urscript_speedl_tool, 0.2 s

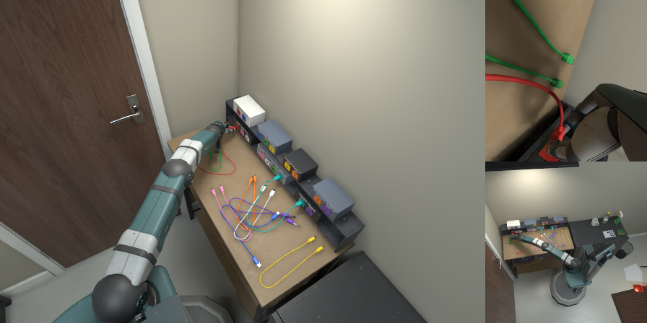R -31 915 999, 73 47 50, -63 18 76, 7, tips 19 31 124, 15 61 126, 7 45 62. Base. Camera 977, 2 76 65, 100 -3 0

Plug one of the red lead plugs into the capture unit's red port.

speedl(in_tool([-0.010, -0.005, 0.016, 0.03, 0.02, -0.13]), a=5)
rq_move(255)
set_thumb([-0.005, 0.004, 0.001])
set_index([0.000, 0.000, 0.000])
set_middle([0.000, 0.000, 0.000])
set_base([0.000, 0.000, 0.00])
